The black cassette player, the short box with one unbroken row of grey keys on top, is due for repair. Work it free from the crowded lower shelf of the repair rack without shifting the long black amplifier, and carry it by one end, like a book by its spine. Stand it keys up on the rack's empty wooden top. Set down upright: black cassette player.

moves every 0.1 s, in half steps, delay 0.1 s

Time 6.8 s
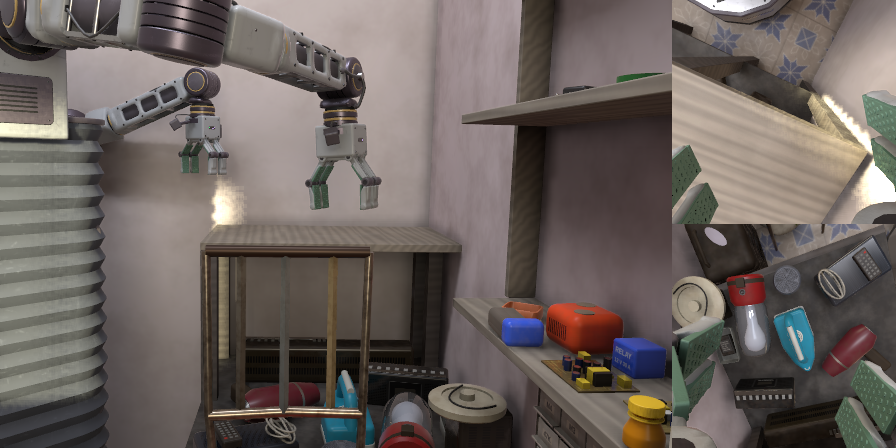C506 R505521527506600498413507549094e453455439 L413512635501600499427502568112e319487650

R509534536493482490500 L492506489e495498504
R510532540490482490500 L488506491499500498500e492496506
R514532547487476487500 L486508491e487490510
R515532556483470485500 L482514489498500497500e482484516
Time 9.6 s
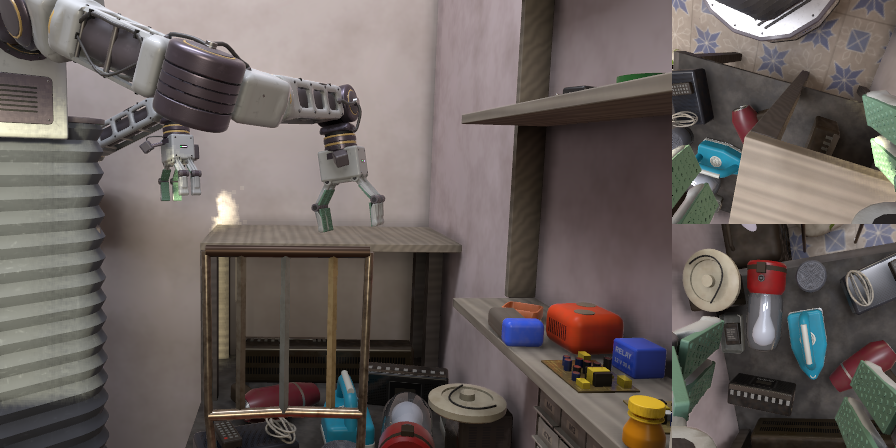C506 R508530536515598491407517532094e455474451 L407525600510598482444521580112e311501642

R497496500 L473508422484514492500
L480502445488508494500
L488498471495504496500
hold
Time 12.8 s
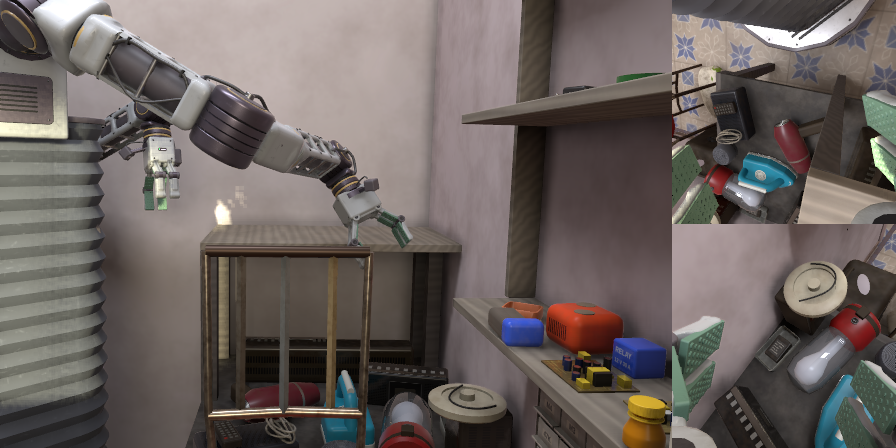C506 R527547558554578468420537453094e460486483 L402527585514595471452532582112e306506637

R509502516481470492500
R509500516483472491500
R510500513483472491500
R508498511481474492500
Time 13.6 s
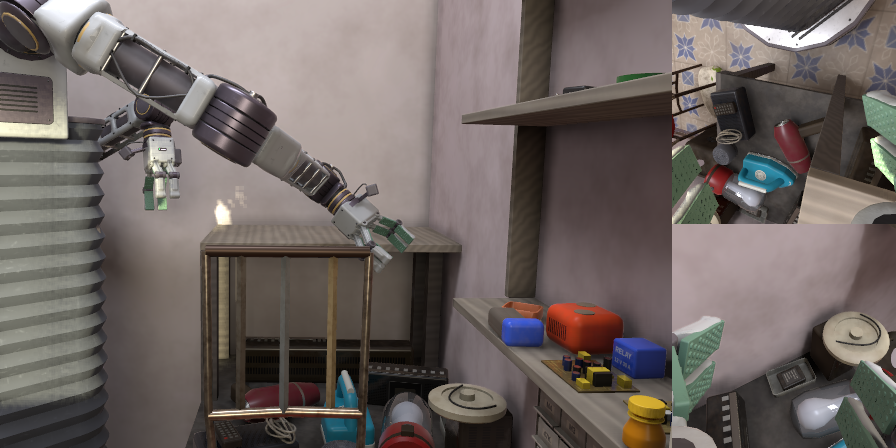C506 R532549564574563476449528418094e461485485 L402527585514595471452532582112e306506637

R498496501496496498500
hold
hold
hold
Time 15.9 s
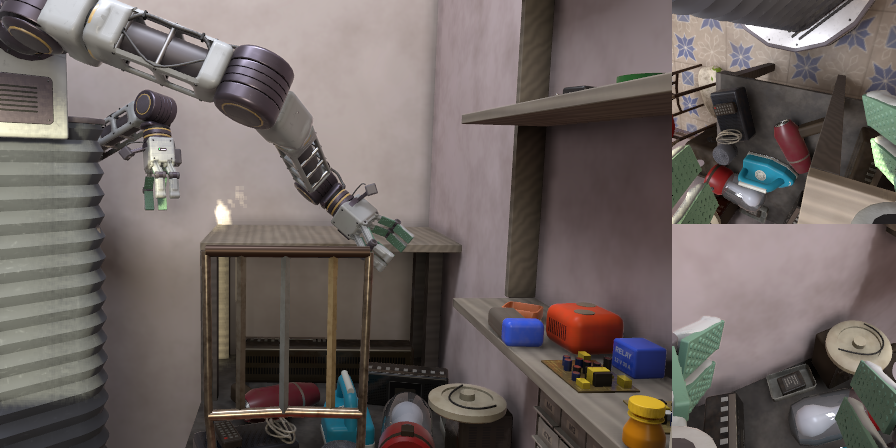C506 R533548564576561476453526416094e468470488 L402527585514595471452532582112e306506637

hold
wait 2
R497498500
R497504500e500508507 L498504501e502512496
R497514500e500520507 L498516501e502522496
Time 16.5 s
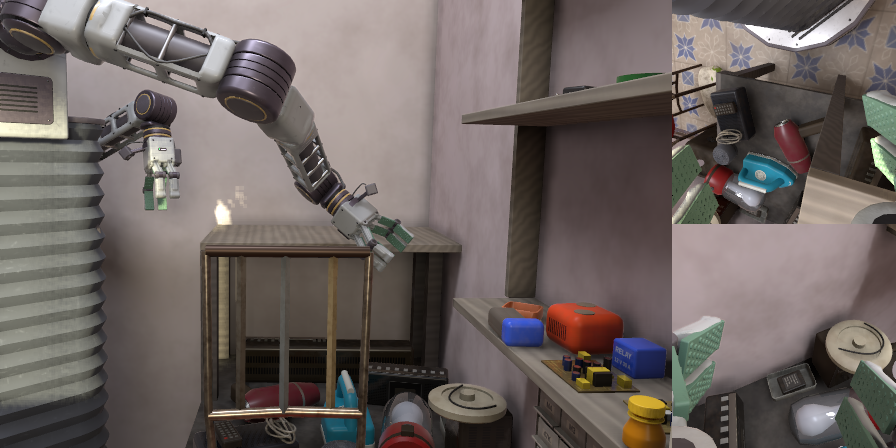C506 R533548564576561476453526416094e468468489 L402527585514595471452532582112e306506637

R497526500e499532506 L497528500e502532499
R498534501e499542506 L497536500e500538500
R498544501e499546508 L497546500e499544498
R497548500e499548508 L497550500e497544500
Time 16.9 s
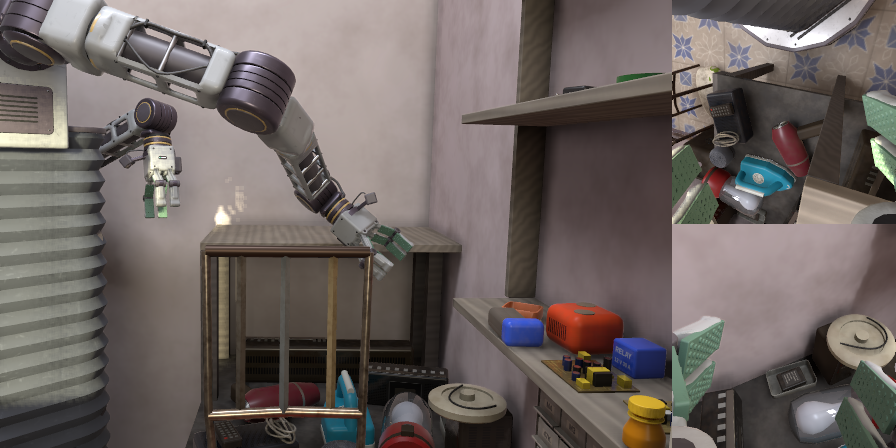C506 R533554564576561476453526416094e468473489 L402533585514595471453532582112e306512637

R497542500e499546506 L497544500e500542500
R497536500e498544504 L497538500e501542502
R497534500e500544503 L497536500e503540500
R499538498e499544506 L497540500e502542499
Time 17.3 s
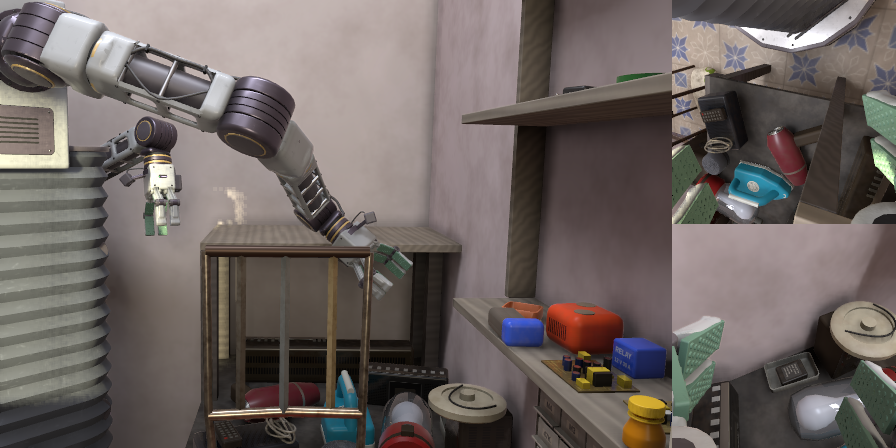C506 R532564564576561477453526416094e468483490 L402543585514595471452532582112e306522637

R499536498e499542506 L498538501e502540499
R497534500e499542506 L498536501e503540500
R497536500e499542506 L497536500e501540502
R497536500e499544506 L497538500e501542502
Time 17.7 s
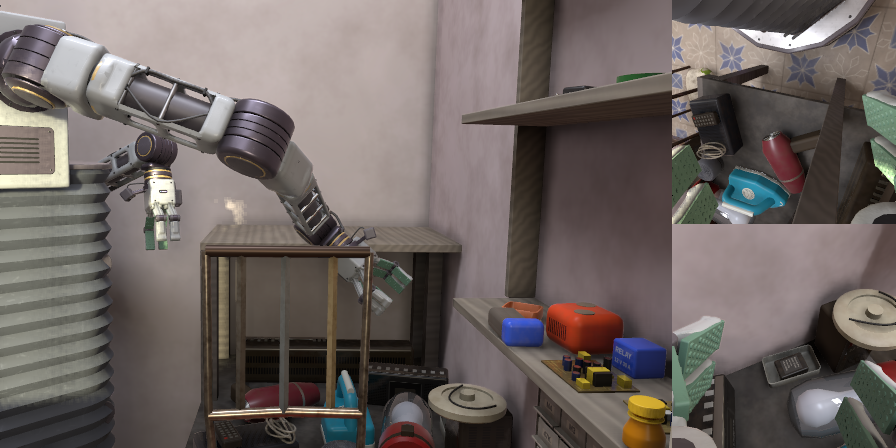C506 R533573564576561476453526416094e468491490 L402552585514595471452532582112e306530636

R497538500e499544506 L497540500e503542500
R498538501e499544506 L497540500e503542500
R499538498e499546506 L497540500e502542499
R497536500e498544504 L497538500e502542499
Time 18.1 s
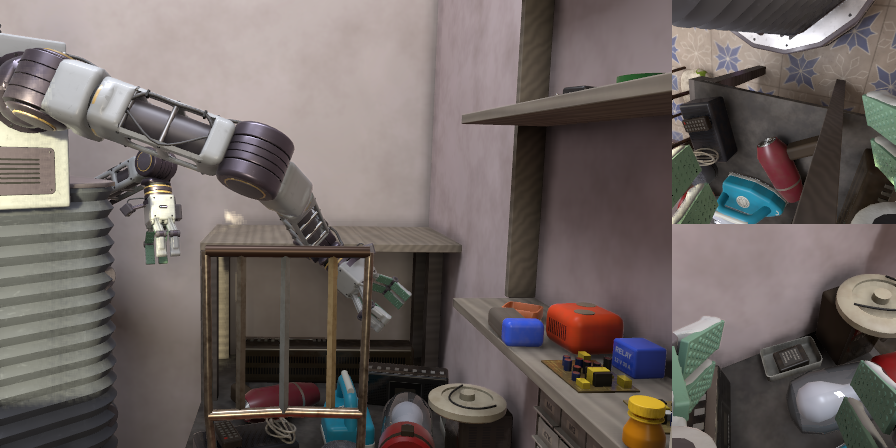C506 R532582564576561476453526416094e468500490 L402561585514595471452532582112e306539637

R497536500e501542504 L500536500e503540500
R498536501e499544506 L499538498e503542500
R500538500e499544506 L497538500e501542502
R497538500e500544503 L497538500e500542500
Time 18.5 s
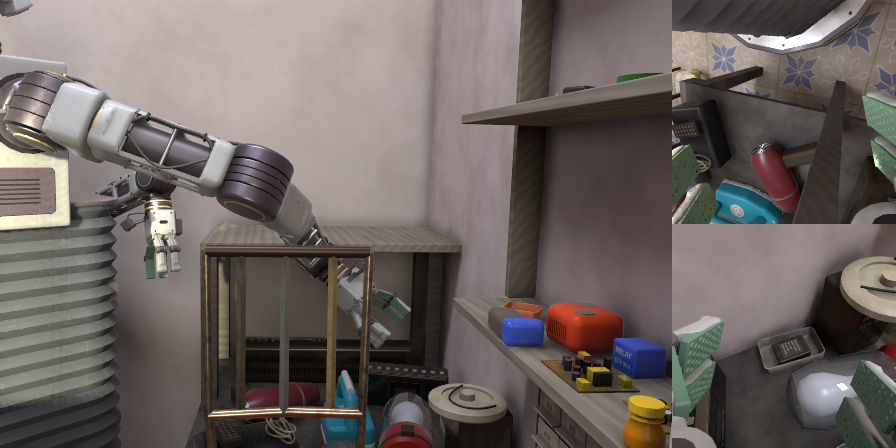C506 R532590564576561476453526416094e468509490 L402569585514595471452532582112e306548636

R497536500e500544503 L498538501e501542502
R497528500e501540502 L498532501e504540502
R499518498e501532502 L497520500e506532501
R499508498 L499508498e503518500
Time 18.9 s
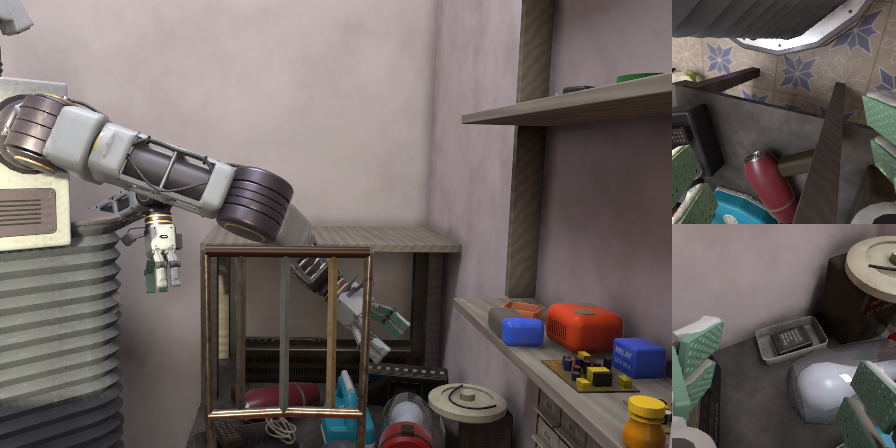C506 R532598564576561477453526416094e468518490 L402577585514595471452532582112e306557637

hold
hold
hold
hold
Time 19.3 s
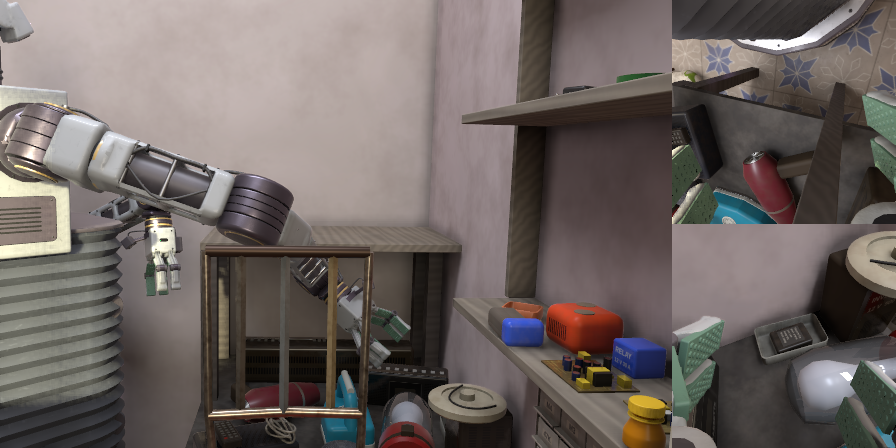C506 R533600564576561477453526416094e468519489 L402579585514595471453532582112e306559637

R493502508499498498500
R489506516496494498500 L497498500
R483514528492488499500
R481518537489484498500
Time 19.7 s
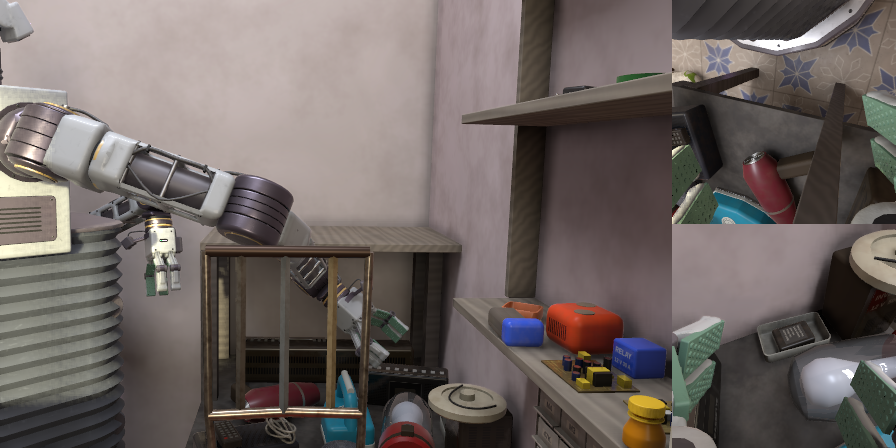C506 R532601566577560477455525414094e468520491 L402579585514595471452532582112e306559637

R475522557484480499500
R472524569484476502500
R471526580484474505500
R474522578482476506500
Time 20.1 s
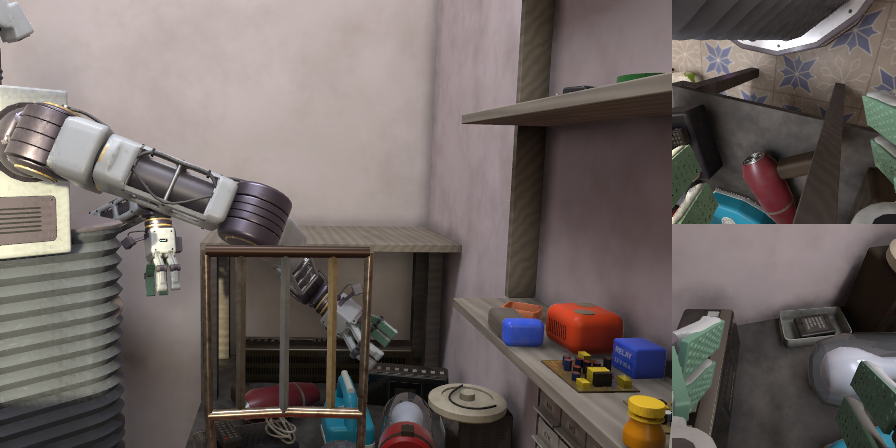C506 R527606577579558482467516407094e467524499 L402579585514595471452532582112e306559637

R475516569484480505500
R478512554487484503500
R482508539491488502500
R488504524493492500500e492502529
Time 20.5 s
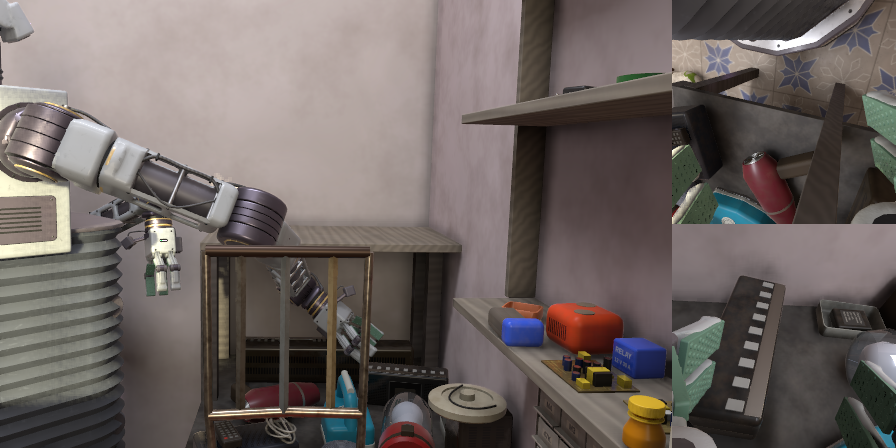C506 R522610591580559487481504402094e464527511 L402579585514595471452532582112e306559637

R493500510
hold
hold
hold
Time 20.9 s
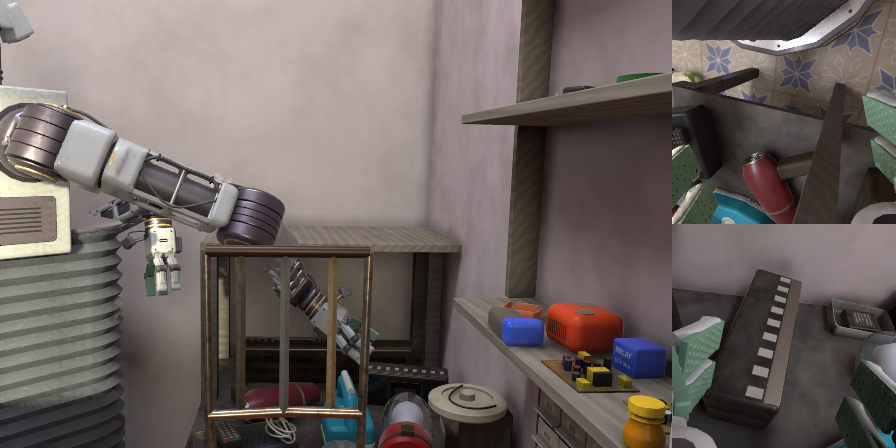C506 R521612594580559488485500401094e463527515 L402579585514595471452532582112e306559637

R504504509
R509514518501500502500
R511532524500500503500
R514546522500500503500
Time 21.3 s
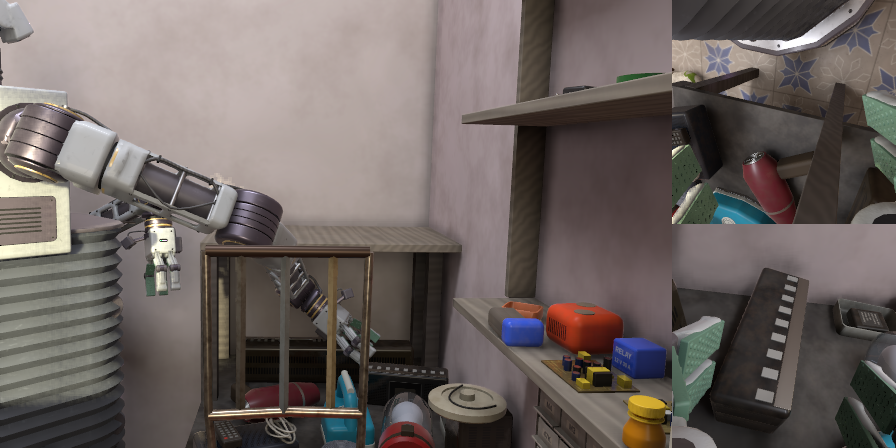C506 R523614597579560488485500401094e462528517 L402579585514595471452532582112e306559637

R512552516
R510548507
R507542500
R506534498
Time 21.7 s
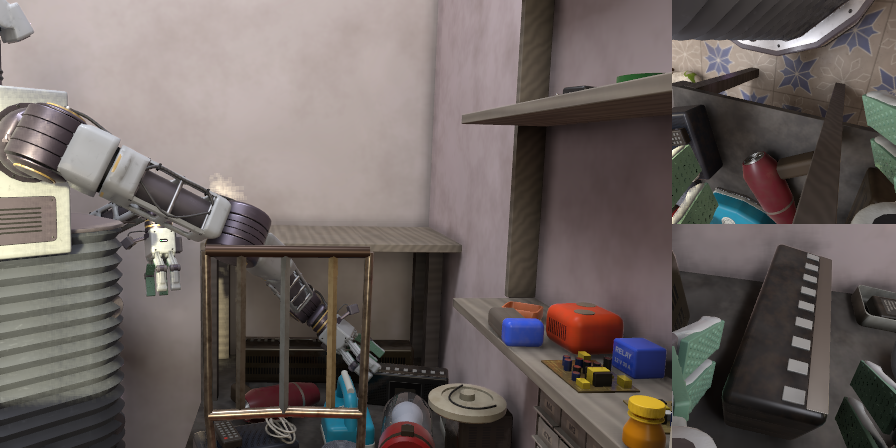C506 R526625600579560487484500401094e455534526 L402579585514595471452532582112e307559637

R503528498
R502522499
R500512497
hold
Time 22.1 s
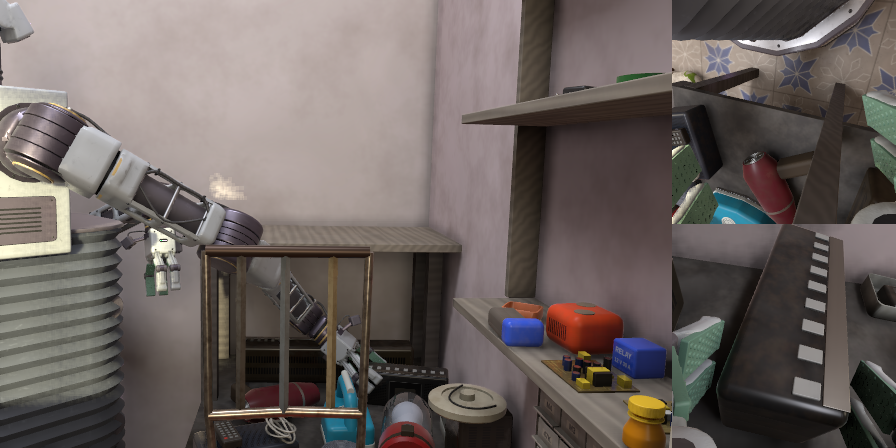C506 R527631600579560488485500401094e451538530 L402579585514595471452532582112e306559637

R499496498
hold
R499494498500500500460
R499494498500500500460
R499496498500500500460
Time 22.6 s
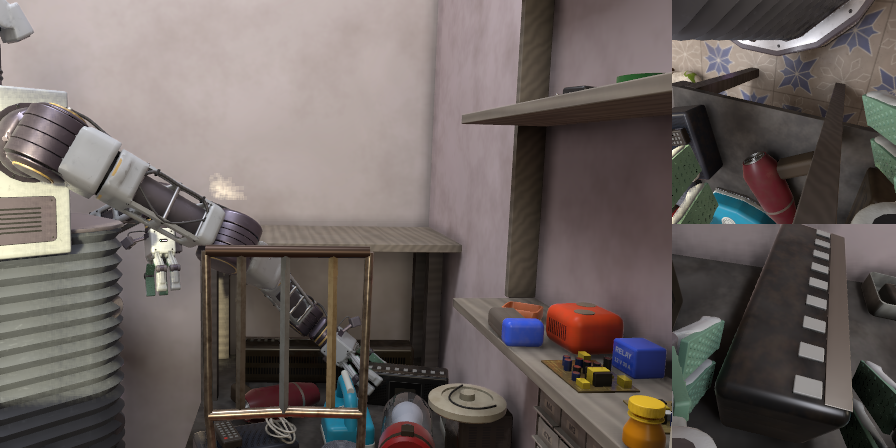C506 R527632600579561488485500401094e450538530 L402579585514595471452532582112e306559637

R499496498500500500460
R498496497500500500460
R498496497500500500490
R499496498500500500490
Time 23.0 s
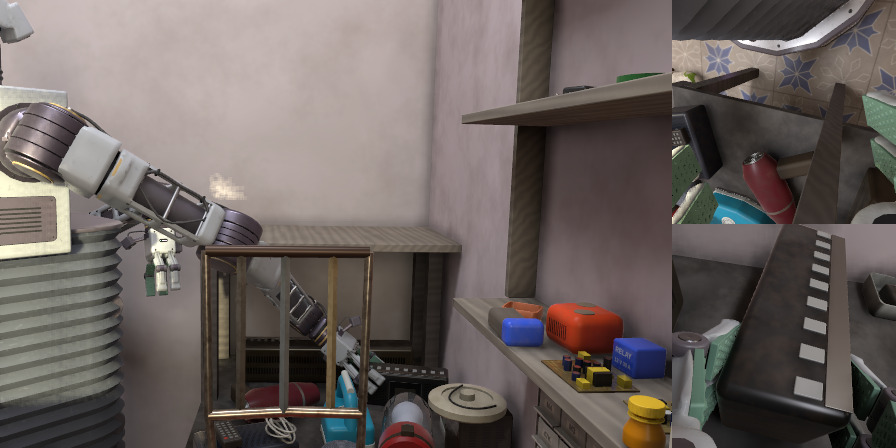C506 R527632600579561488485500401073e450538530 L402579585514595471452532582112e306559637

R499496498500500500490
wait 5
R496484495
R494472492500498500500
R494454482500496500500
